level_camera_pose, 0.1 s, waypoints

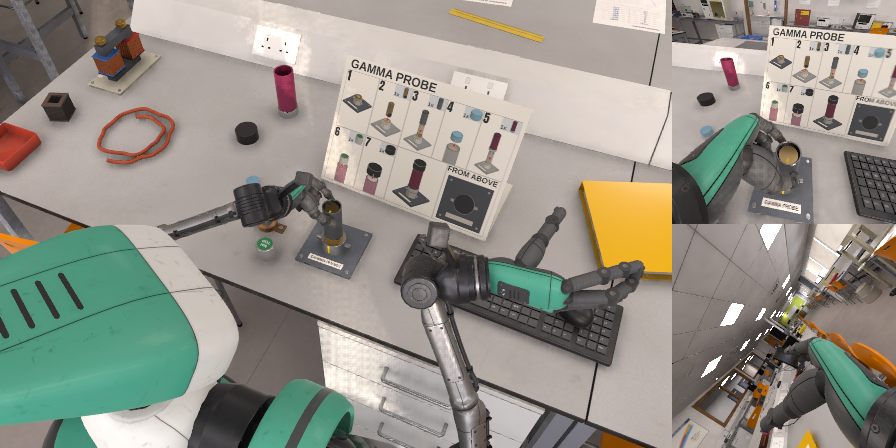R 303 581 432, 83 -17 53, 53 -10 -85, 96, tips 15 -12 123, 21 106 124, 4 106 125, -13 107 122, -28 104 102. L -43 889 757, 62 78 2, 2 0 -100, 31, tips 15 -15 125, 15 -77 126, 6 -44 64, -10 -42 57, -22 -41 51. Base. Camera 1019, -3 78 63, 100 4 0
R576645358583483553553490415096t500500500i500500500m500500500r500500500l500500500 L489722439562578502502500400031t500500500i500500500m500500500r500500500l500500500 B500500500

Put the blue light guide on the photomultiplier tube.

L489722439562579502502500400038t500505500i500494500m500501505r500501502l501502503
